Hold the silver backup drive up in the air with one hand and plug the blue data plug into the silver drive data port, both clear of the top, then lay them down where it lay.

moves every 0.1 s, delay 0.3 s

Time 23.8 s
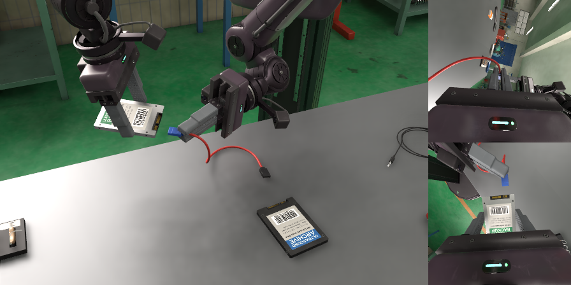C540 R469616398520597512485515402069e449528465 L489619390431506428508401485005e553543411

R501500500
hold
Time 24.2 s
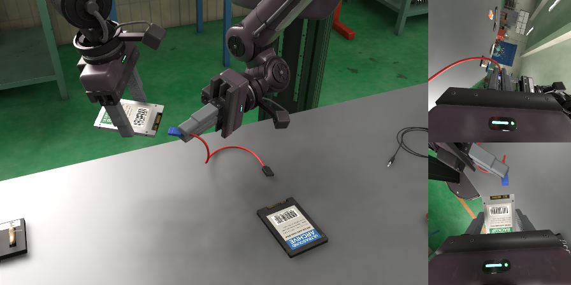C540 R469616398520597511485515402069e449528465 L489619390431506428508402484005e552542411

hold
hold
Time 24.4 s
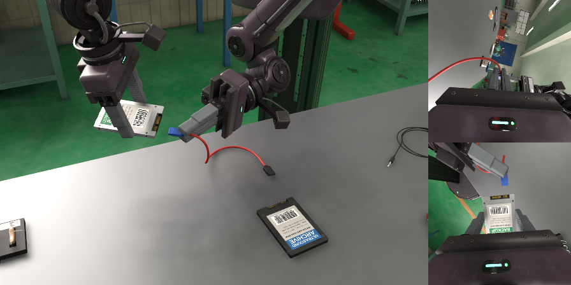C540 R469617398520597512485515402069e449528465 L489619390431506428508402484005e552542411

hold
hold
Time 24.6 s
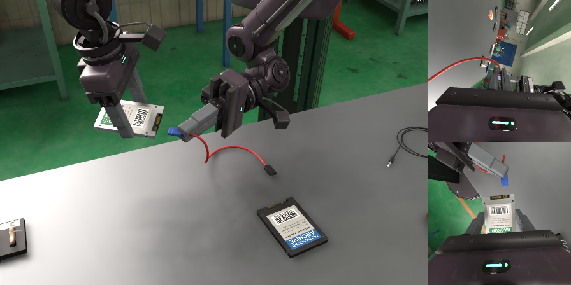C540 R469617398520597511485515402069e449528465 L489619390431506428508402484005e553542411

hold
hold
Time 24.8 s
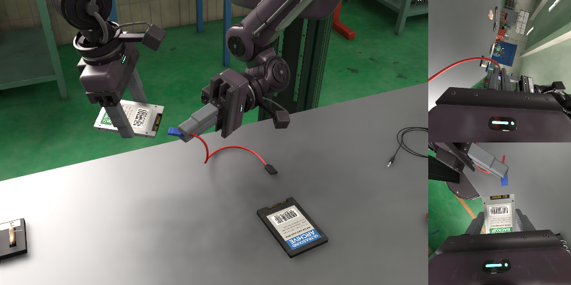C540 R469617398520597511485515402069e449528465 L489619390431506428508402484005e553542411

hold
hold
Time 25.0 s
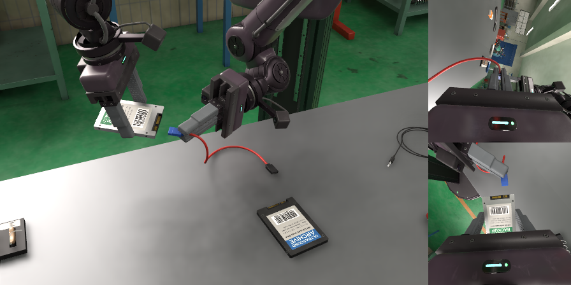C540 R469617398520597511485515402069e449528465 L489619390431506428508402484005e553542411

hold
hold
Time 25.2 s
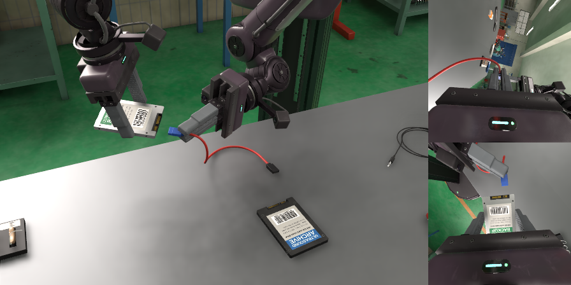C540 R469617398520597511485515402069e449528465 L489619390431506428508402484005e553542411

hold
hold
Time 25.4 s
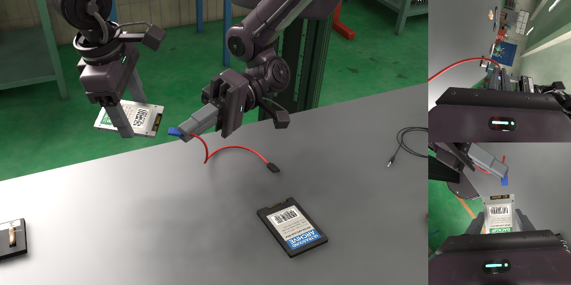C540 R469617398520597511485515402069e449528465 L489619390431506428508402484005e553542411

L496499503500502499500
L492499503499503499500
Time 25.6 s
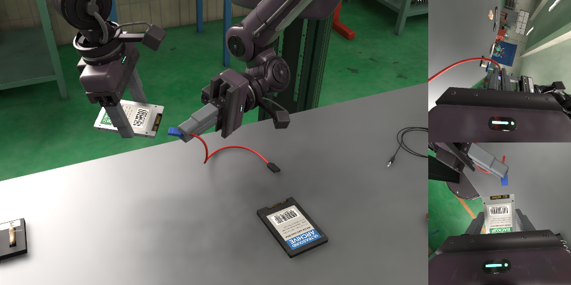C540 R469617398520597511485515402069e449528465 L489619390431506428508402484005e553542411

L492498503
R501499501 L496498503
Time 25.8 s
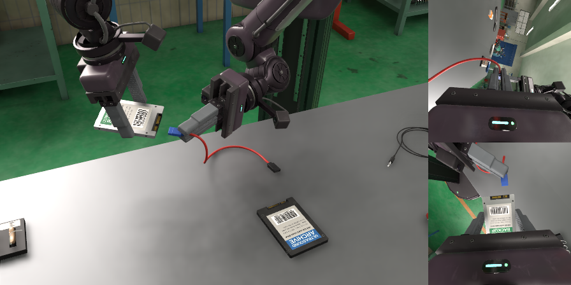C540 R469617397520597512485515402069e449528465 L489619390431506428507402484005e553542411

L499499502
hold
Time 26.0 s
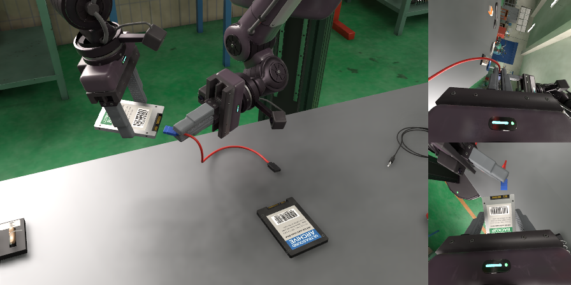C540 R469616398520597512486515402069e449528465 L486619390429506429506401485005e548539416

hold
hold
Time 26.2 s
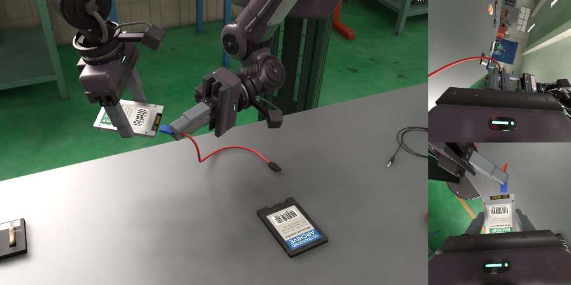C540 R469616398520597511485515402069e449528465 L485619391429506429506401485005e547539416

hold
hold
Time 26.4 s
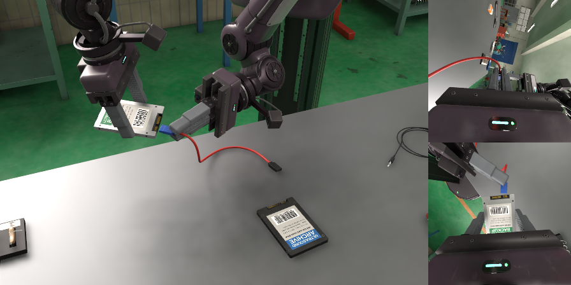C540 R470616397520597511485515402069e449528465 L485619390429506429506401485005e547539416

L501499502500498499500
L502499502500496499500
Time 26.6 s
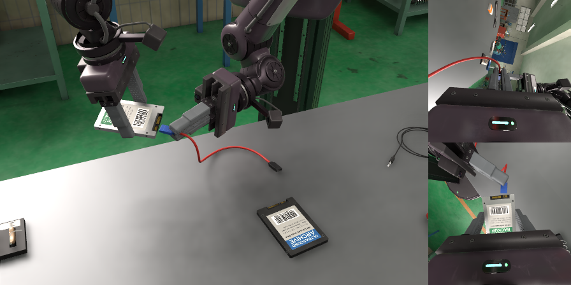C540 R470616398520597511485515402069e449528465 L485619391429506429506401485005e547539416

L502499502500495500500e518516482
L502500501500495500500e520519481
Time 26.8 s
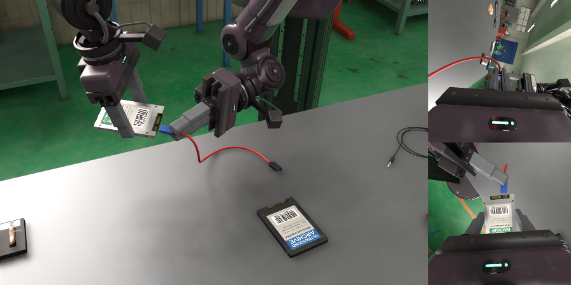C540 R470616398520597511485515402069e449528465 L485619391430506429506401485005e547539416

L502499501501495499500
L502498502500495499500
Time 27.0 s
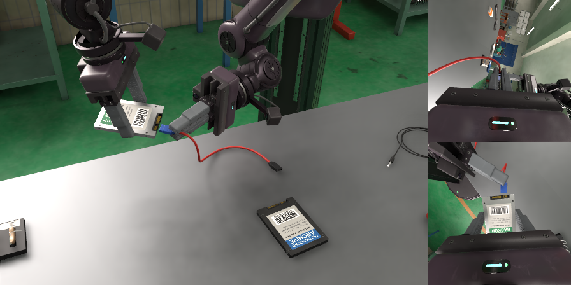C540 R469616398520597511485515402069e449528465 L485619391432507427506401485005e550542413

hold
hold
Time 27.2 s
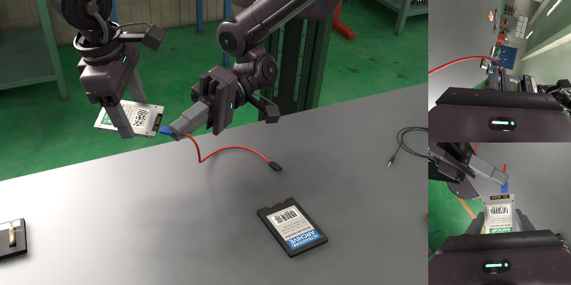C540 R470617397520597511485515402069e449529465 L485619390436508424506401485005e555547408

L501499502
hold
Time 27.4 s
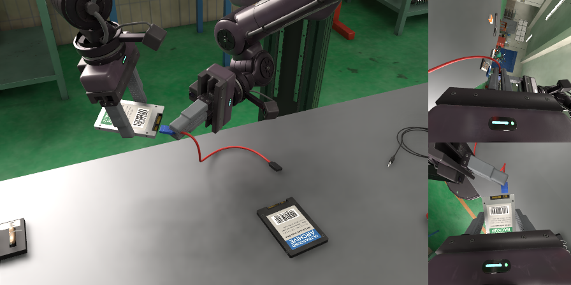C540 R470616397520597511485515402069e449529465 L486619390439509422505401485005e560553405

hold
hold
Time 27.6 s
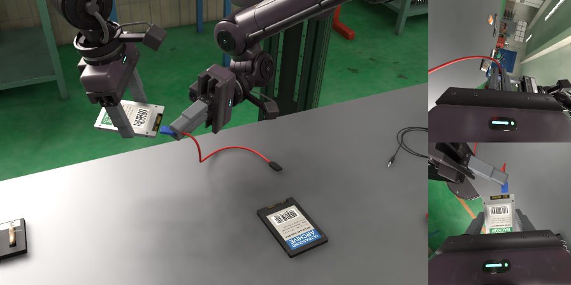C540 R470616397520597511485515402069e449529465 L486619390438508422506401485005e561554404

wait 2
L501499503
hold
L501499502
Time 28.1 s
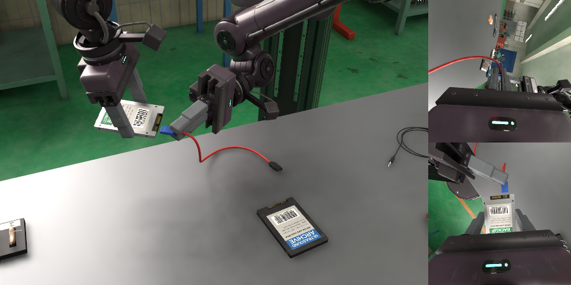C540 R470616397520597511485515402069e449529465 L486619390438508422506401485005e561554404

hold
hold
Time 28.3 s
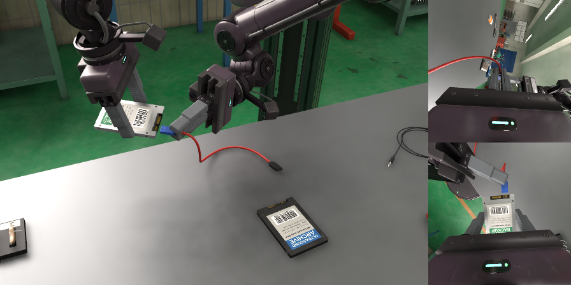C540 R470616397520597511485515402069e449529465 L486619390438508422506401485005e561554404

L500499502500499500500
L499499502e499496501
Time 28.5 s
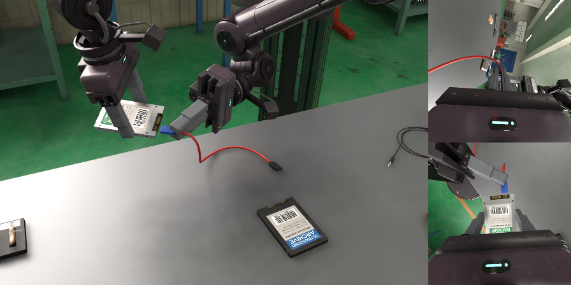C540 R470616397520597512485515402069e449529465 L486619391438508422506401485005e561554404

L498499502
L498499503501500500500
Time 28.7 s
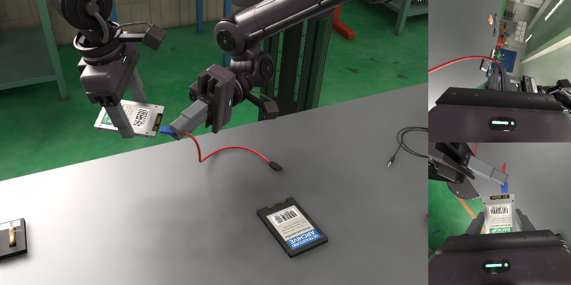C540 R470616397520597511485515402069e449529465 L486619390438508422506401485005e561554404

L496498503
L494498503
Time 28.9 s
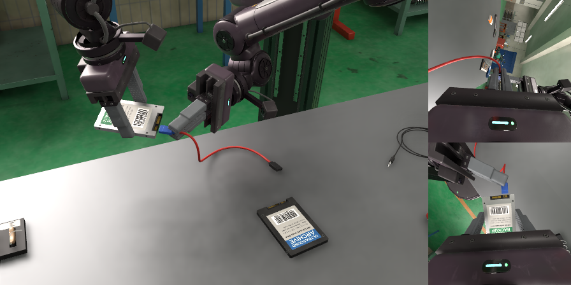C540 R470616397520597511485515402069e449529465 L485618390439508421506401485005e562555404

L492498502
L490497503
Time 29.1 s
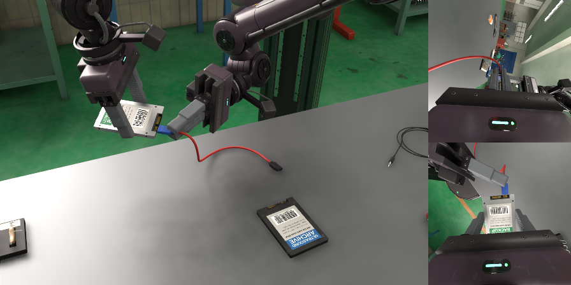C540 R469617398520597512485515402069e449528465 L484619391439509421506401485005e561554404

L489496503
L488496503
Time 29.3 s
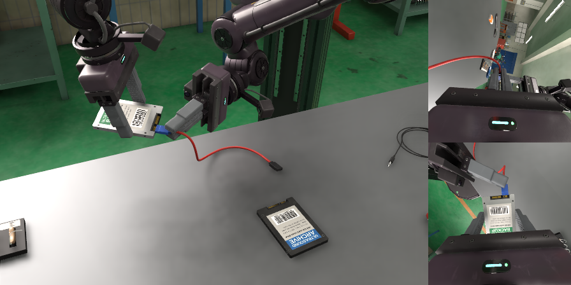C540 R469616398520597511485514402069e449528465 L483618391440509421505401484005e561555404

hold
L495496504
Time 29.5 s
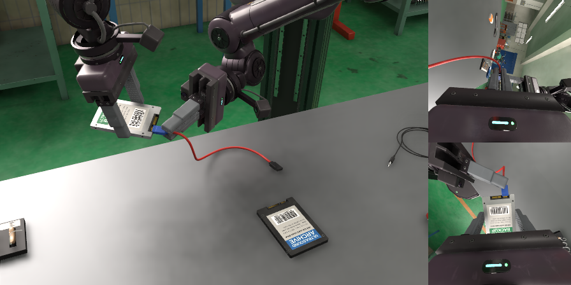C540 R468616397519598511484514402069e449528465 L482618390440509421505401485005e559554405

L501497504
L507499504
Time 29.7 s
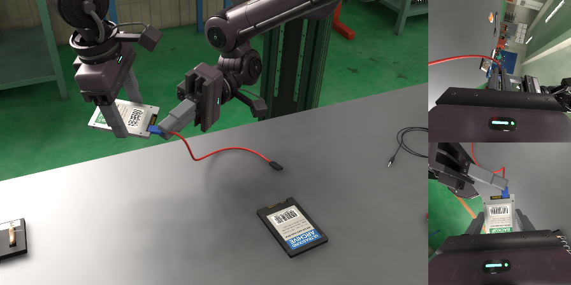C540 R467616397518598511483514402069e449528465 L481618390440510420505401484005e558554405

L509499503
L508500502
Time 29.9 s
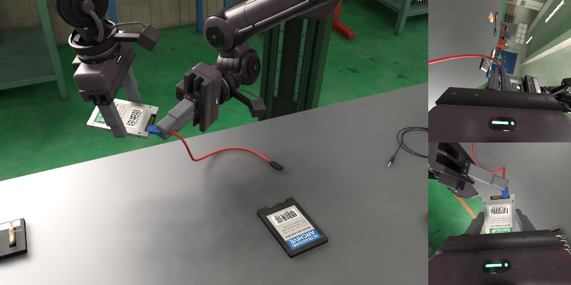C540 R467616397518598511483514402069e449528465 L480618390440510420505401484005e558554405

L505499502
hold
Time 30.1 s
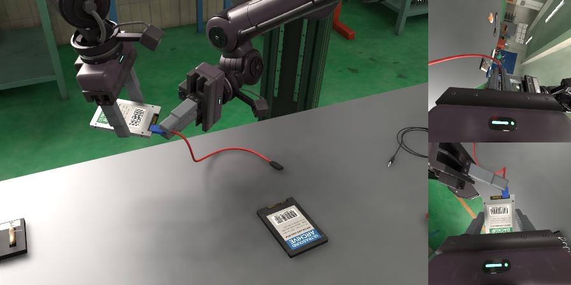C540 R469616397519597511484514402069e449528465 L482618391440509421506401484005e560554405

R499499501500500501500
hold
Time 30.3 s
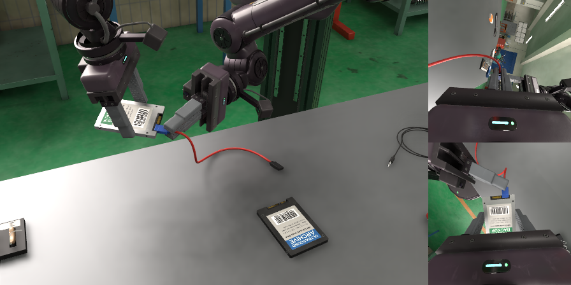C540 R470616397521597512486515402069e449528465 L483618391439509421506401484005e560554404

R499499501 L503500502500500501525
L501499502
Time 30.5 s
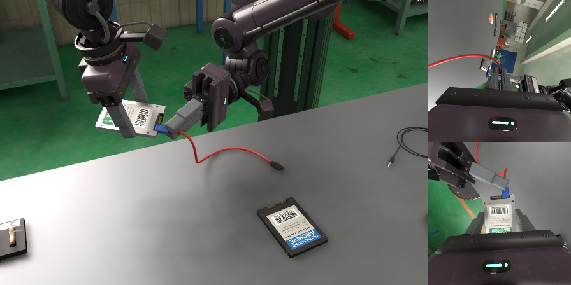C540 R470616398521597512486515402069e449529465 L484618391439509421506401484005e560554404

L499499502
hold
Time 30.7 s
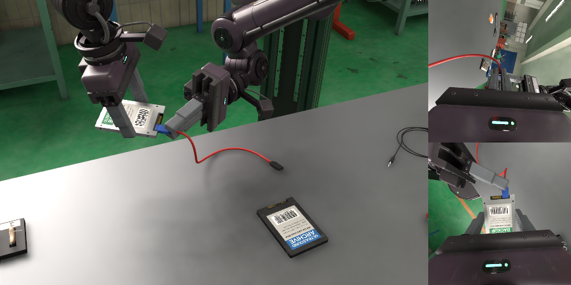C540 R470616398521597512486515402069e449528465 L484618391439509421506401484005e560554404

L502499504
L508499511e513511493
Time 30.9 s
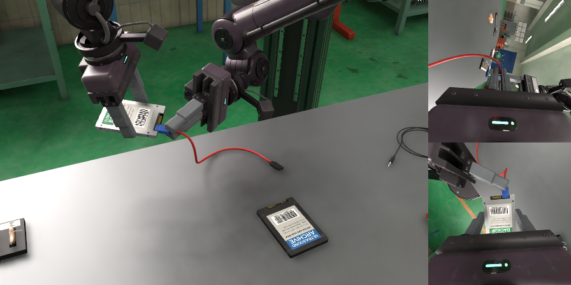C540 R470616398521597512486515402069e449528465 L484618391439509421506401484005e560554404

L513498519e524523488
L516497528e528537488
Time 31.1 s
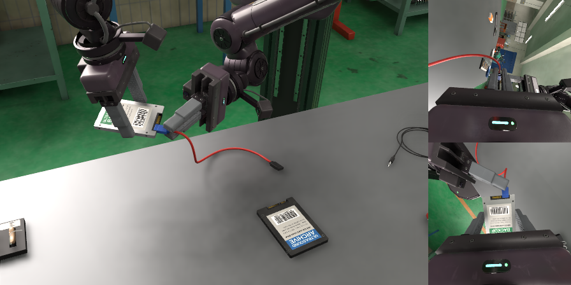C540 R469616398520597512486515402069e449528465 L483618391439509421506401484015e560554405

R501499500500501500500 L516496536e527544494
R497502494499505500500 L514495539
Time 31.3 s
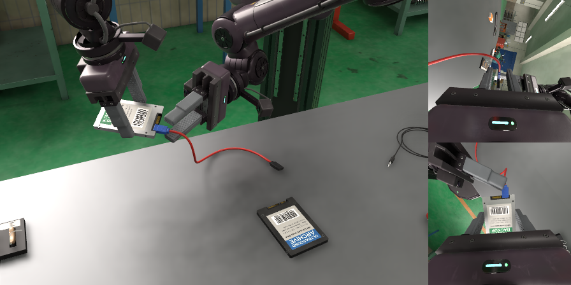C540 R469616398520597512486515402069e449528465 L484618393439509421506401484030e563557403

R493505486498511500500 L512495538499500500500
R490508476496517499500 L509496531
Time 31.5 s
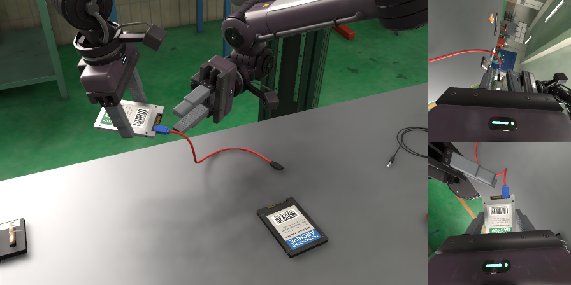C540 R470616397520597512486515402069e449528465 L487618398439509421506401484030e570565400

R488511469495521499500 L506497522
R487514465495524500500 L503498512
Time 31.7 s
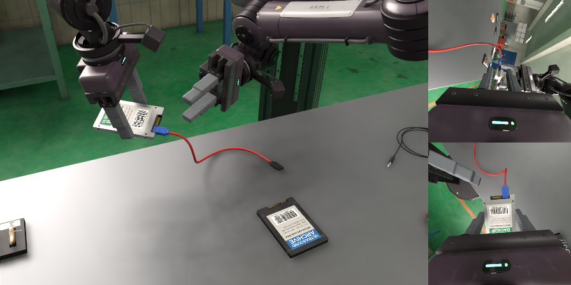C540 R469617396520597511483514403069e449529464 L491617406439509421506401484030e576576400

R490516463495525500500
R494518462495525500500 L501499501
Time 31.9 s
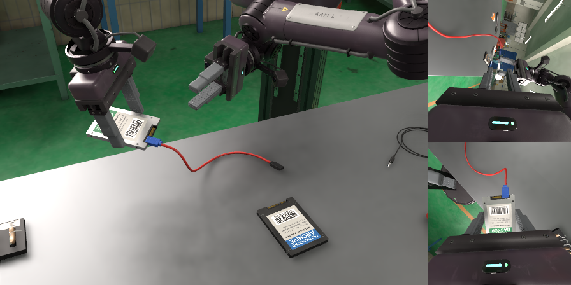C540 R467619391522597506471512405069e448532463 L493616413440509421506401484030e578583401

R499521462495524501500
R502523463495524501500
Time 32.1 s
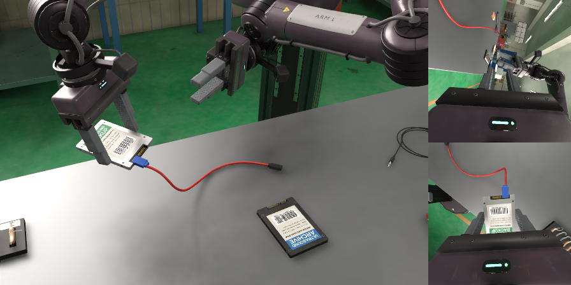C540 R464622383523597498454509411069e449537460 L493616416439509421506401485030e578586402

R503524465495522501500
R503524473496517501500
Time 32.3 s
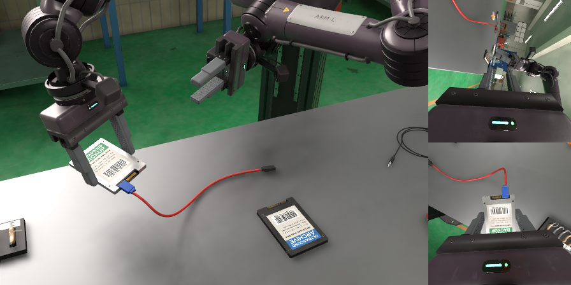C540 R462626375522597491439507421069e451543457 L493616416439509421506401485030e578586402

R503522482497511501500
R502518492498506501500
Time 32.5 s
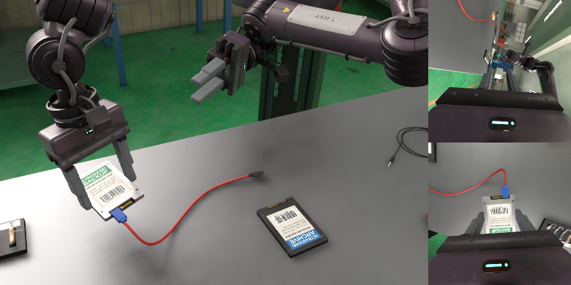C540 R463631366519597484425504434069e454549453 L493616416439508421506401485030e578586402

R501514499
R500510502
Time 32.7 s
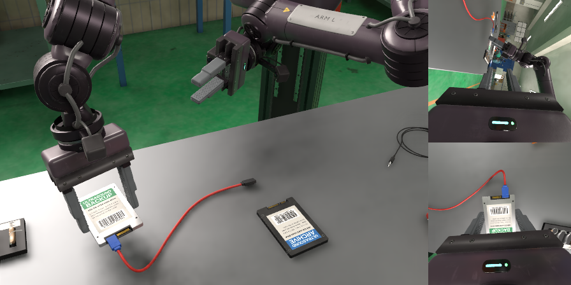C540 R463637359517596479417502444069e459554450 L493616416439508421506401485030e578586402

R501507503
R501503503
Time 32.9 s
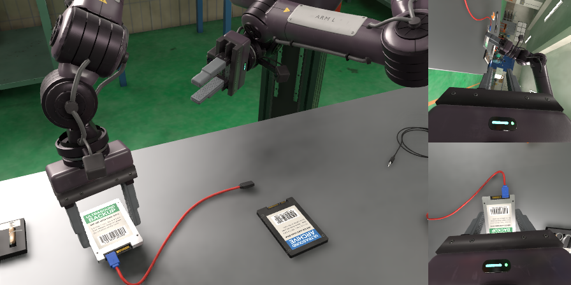C540 R464641357515596477414501448069e462558448 L493616416439508421506401485030e578586402

hold
hold
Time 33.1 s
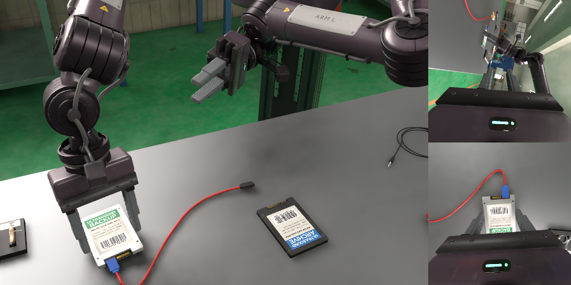C540 R463644357515596477414501449069e462560448 L493616416439508421506401485030e578586402

hold
hold
